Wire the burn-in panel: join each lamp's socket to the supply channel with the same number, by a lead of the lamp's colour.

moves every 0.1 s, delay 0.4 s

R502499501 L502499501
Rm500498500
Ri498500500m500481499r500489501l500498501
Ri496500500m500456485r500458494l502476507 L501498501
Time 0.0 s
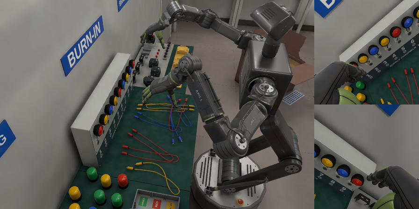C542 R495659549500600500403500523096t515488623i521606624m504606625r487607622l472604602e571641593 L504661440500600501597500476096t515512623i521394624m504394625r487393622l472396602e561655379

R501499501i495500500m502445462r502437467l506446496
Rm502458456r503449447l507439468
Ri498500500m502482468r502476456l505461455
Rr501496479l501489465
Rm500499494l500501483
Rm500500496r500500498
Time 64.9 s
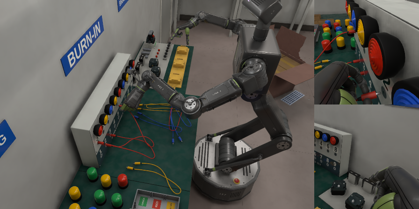C542 R540696633476582449405469494072t515488623i516605624m506544575r490540566l479539560e646685661 L452722496439579512519500598001t518465606i520444608m506455562r490457555l478458550e541691461

L498496502t504488494i501511494
L499494502t504487493i502512493
L499493502t504485492i503513492
Lt504484491i502515491
Lt504483490
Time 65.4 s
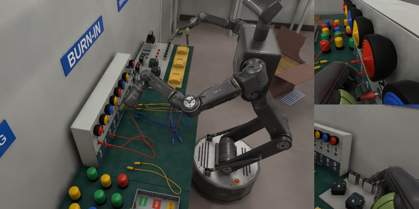C542 R540696633476582449405469494072t515488623i516605624m506544575r490540566l479539560e646685661 L451721496439579512519500598001t517465606i520444608m506455562r490457555l478458550e540690463

Li503515490
hold
hold
hold
L499494502t504480488i503518487
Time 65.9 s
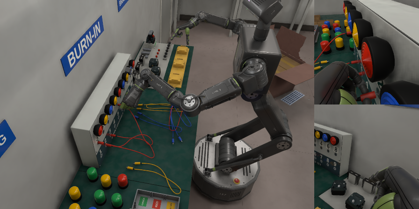C542 R540696633476582449405469494072t515488623i516605624m506544575r490540566l479539560e646685661 L451721497440579511519500598001t517465606i519444608m506455562r490457555l478458550e540689463

L498493504t505475483i505523482
L496493505t505475482
L494494506i506524481
L493494507t506475482
L492494508
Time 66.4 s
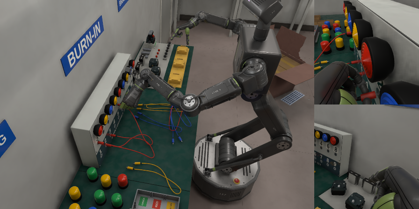C542 R540696633476583449405469494072t515488623i516605624m506544575r490540566l479539560e646685661 L451720497440579511519500598000t517464606i519444608m506455562r490457555l478458550e540689463

L491494510t505476483
L492495510
L492495510
L493496509501502501500
Lt505476483i506527479
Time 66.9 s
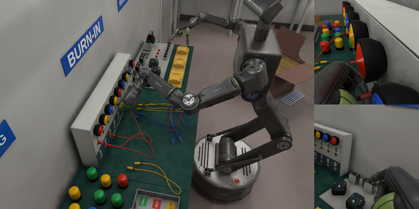C542 R540695633476583449405469494072t515488623i516605624m506544575r490540566l479539560e646685661 L449720498440579510518501598000t517463605i518442609m506455562r490457555l478458550e539688466

hold
hold
hold
hold
L497498503500501500500t506478484i506527480
L500499500500500500500t505485490i505522485m500501503r500501502l501501502
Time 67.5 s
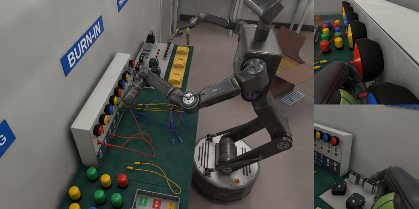C542 R540695633476583449405469494072t515488623i516605624m506544575r490540566l479539560e646685661 L449720498440579511518500598000t515461605i518440609m506455562r490457555l478458550e539688467

L501499499t504498498i502508494m500501506r500502506l501503504
L501499500t503508501i500496498m500503509r500501506l501502506
L505496500t502510502i499494499m500501509r500502508l501502507
L512493499t501510503i499494500
L522490496t500504501i499496500m500500502
L530489493i500499500m500499501r500500502l500500501e506502478
L536491491500499499500t500499499i500501500r500500501e508502476
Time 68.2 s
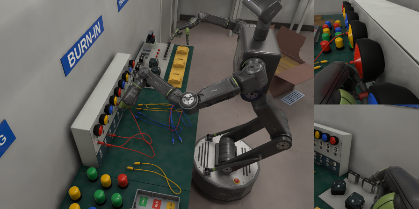C542 R539696633476583449405469494072t515488623i516605624m506544575r490540566l479539560e646685661 L450719498440579511518500598005t518467606i518437607m506457571r490459562l479461557e539689466

L539494490500498498500e509504478
L535497489500498498500e509504480
L530501485500498497500
L524503478500498497500
L519505470500497497500
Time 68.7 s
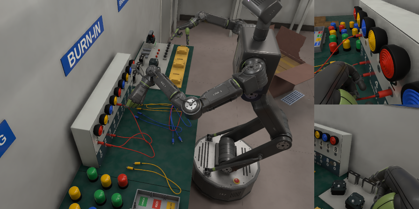C542 R540696633476582449405469494072t515488623i516605624m506544575r490540566l479539560e646685661 L466715495440579510517500599011t518471606i517435608m506456574r490460566l479461560e543690454

L514508462499497497500
L511510455499497496500
L508511450500496496500e520494468
L505511447500496496500e521491468
L504512446500496496500e521490470
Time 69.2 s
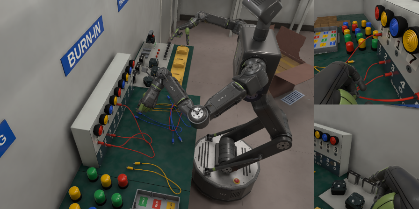C542 R540696633476582449405469494072t515488623i516605624m506544575r490540566l479539560e646685661 L478718482444582507512500599010t518471606i518435608m506456574r490460566l479461560e550692442

L505512446500496496500
L505511448500496497500
L505512451500496497500
L504514458500497497500
L503517464500497497500
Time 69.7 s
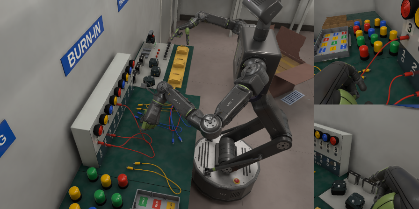C542 R540696633476582449405469494072t515488623i516605624m506544575r490540566l479539560e646685661 L480725454450586503505499600010t518471606i518435608m506456574r490460566l479461560e561688425

L503521471499497497500
L503524479499498498500
L502527487500499499500e502503500
L502528493500499499500
L501521497
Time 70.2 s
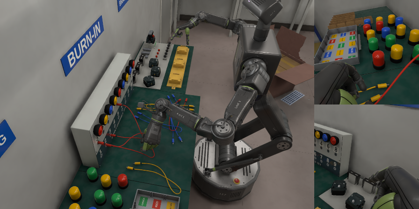C542 R540696633476583449405469494072t515488623i516605624m506544575r490540566l479539560e646685661 L482733433454589500499499600010t518471606i518435608m506456574r490460566l479461560e569686418

L501516499
L501508500
hold
hold
hold
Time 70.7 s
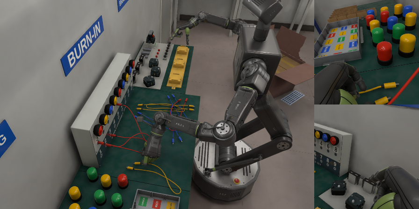C542 R539696633476583449405469494072t515488623i516605624m506544575r490540566l479539560e646685661 L482746428456590499498500600010t518471606i518435608m506456574r490460566l479461560e569689419

hold
L500498501
hold
L501498500
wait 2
L501499500
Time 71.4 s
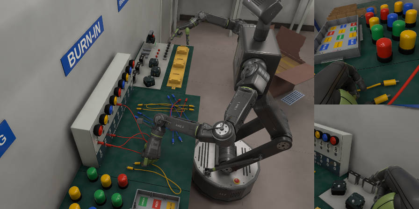C542 R540696633476583449405469494072t515488623i516605624m506544575r490540566l479539560e646685661 L482748429456590499498500600010t518471606i518435608m506456574r490460566l479461560e569689419

L499501500
L495504500
L492507500500499500500
L491509500
L492511500500499501500
L495512499
L497512500
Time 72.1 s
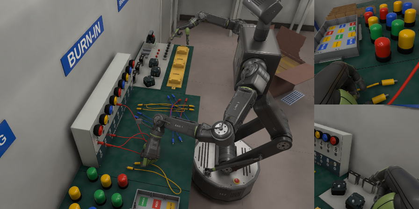C542 R540696633476583449405469494072t515488623i516605624m506544575r490540566l479539560e646685661 L480750429456590499497500600010t518471606i518435608m506456574r490460566l479461560e568691421

L499509500
L501507500
Lt499499500
hold
hold
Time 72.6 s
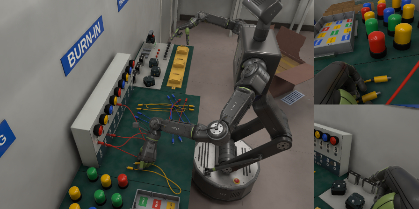C542 R540696633476583449405469494072t515488623i516605624m506544575r490540566l479539560e646685661 L477756429456590499496500600010t518471606i518435608m506456574r490460566l479461560e565694425

Lt498496500i500505500
Lt499496500
hold
Lt499497500i501505500
Li501505500
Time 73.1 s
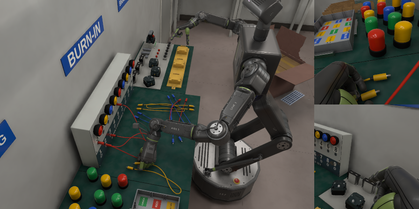C542 R540696633476583449405469494072t515488623i516605624m506544575r490540566l479539560e646685661 L477756429455590498496500600009t519470606i518435608m506456574r490460566l479461560e565694425

Lt499498500i501505500
Lt499503500i500505500
Lt499501500i500502499
Lt500497498i501505497m500500498r500500498l500500499
Lt500492497i501507496m500500497r500500497l501500497
